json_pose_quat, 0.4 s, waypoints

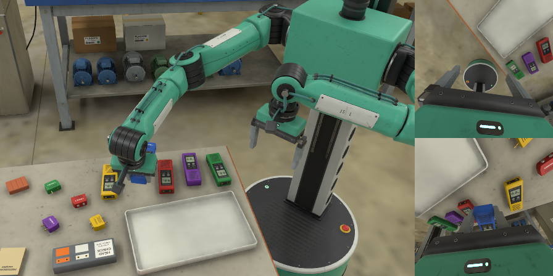R 751 -257 92, -35 -20 -92, 51 -86 0, 44. L 576 49 238, 0 0 -100, 0 -100 0, 110. Camera 1350 352 929, -65 -43 -63, -59 80 6
{"right": {"position": [0.751, -0.257, 0.092], "rotation": [0.054, 0.944, 0.258, -0.199], "gripper": 0.044}, "left": {"position": [0.576, 0.049, 0.238], "rotation": [0.001, -1.000, -0.001, 0.001], "gripper": 0.110}}

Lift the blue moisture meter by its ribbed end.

{"right": {"position": [0.748, -0.247, 0.111], "rotation": [0.024, 0.971, 0.117, -0.205], "gripper": 0.035}}
